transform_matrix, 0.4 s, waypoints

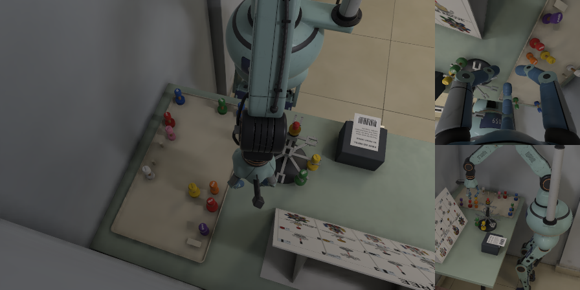R 503 72 960, -2 -7 -100, -16 -98 7, 33, tips 0 -25 147, 21 12 147, -21 12 146. Base. Camera 770 129 1677, -41 -20 -89, -32 95 -7
matrix: 0.987 -0.158 -0.021 0.503 -0.159 -0.985 -0.068 0.072 -0.010 0.070 -0.997 0.960; gripper: 0.033; thumb: 0.000 -0.025 0.147; index: 0.021 0.012 0.147; middle: -0.021 0.012 0.146
base: 0.000 0.000 0.000

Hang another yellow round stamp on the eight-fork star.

matrix: 0.973 -0.229 -0.016 0.530 -0.230 -0.972 -0.055 -0.075 -0.003 0.058 -0.998 0.898; thumb: 0.000 -0.024 0.147
